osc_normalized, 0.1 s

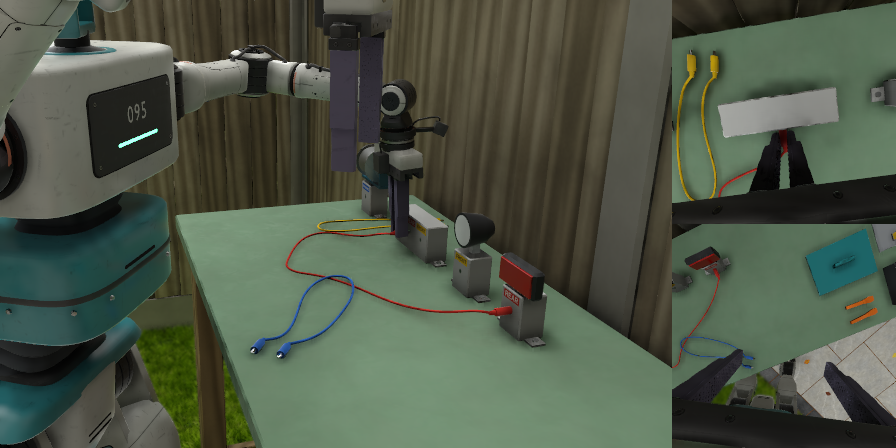R 437 -54 1181, 0 0 -100, 0 -100 0, 128. L 413 519 888, 6 4 -100, 52 -85 0, 11. Base. Camera 582 -801 1350, -21 92 -32, 97 22 1

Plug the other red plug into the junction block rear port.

[0.000, 0.000, 0.000, 0.000, 0.000, 0.000, -1.00, 0.017, 0.013, 0.000, 0.003, -0.021, 0.001, 1.00, -0.002, -0.001, 0.001]
